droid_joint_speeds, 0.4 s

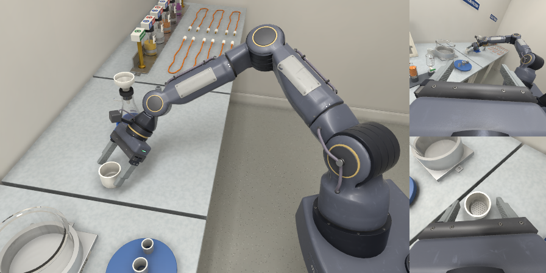R joints -108 -56 -124 83 -30 27 126, 583 -447 46, 66 30 -68, 42 -91 0, 86. L joints 30 24 2 107 60 87 57, 423 181 260, 15 -99 -7, -96 -16 24, 110. Torso joints 450. Camera 494 124 664, -21 -71 -67, -97 26 4

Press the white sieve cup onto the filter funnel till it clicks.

[-0.05, -0.07, -0.04, -0.05, -0.02, -0.03, -0.01, 0.63, 0.00, 0.00, 0.00, 0.00, 0.00, 0.00, 0.00, 0.00, 0.000]
